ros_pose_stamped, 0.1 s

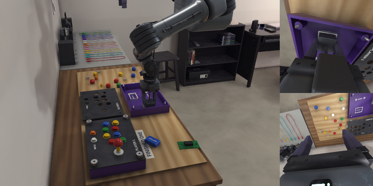R 305 -421 490, 0 0 -100, 0 100 0, 94. L 265 49 58, 0 0 -100, 100 -1 0, 50. Base. Camera 597 1168 720, -22 -86 -46, -97 25 0
right_pose: {position: {x: 0.3053, y: -0.4207, z: 0.4904}, orientation: {x: 0.000, y: 1.000, z: 0.000, w: 0.000}}
right_gripper: {position: 0.0940}
left_pose: {position: {x: 0.2652, y: 0.0493, z: 0.0581}, orientation: {x: 0.709, y: 0.705, z: 0.001, w: 0.001}}
left_gripper: {position: 0.0495}
base: {forward: 0.0000, left: 0.0000, turn_left: 0.000}

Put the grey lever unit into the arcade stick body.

left_pose: {position: {x: 0.2652, y: 0.0493, z: 0.0565}, orientation: {x: 0.709, y: 0.705, z: 0.001, w: 0.001}}
left_gripper: {position: 0.0435}
base: {forward: -0.0001, left: 0.0001, turn_left: 0.000}
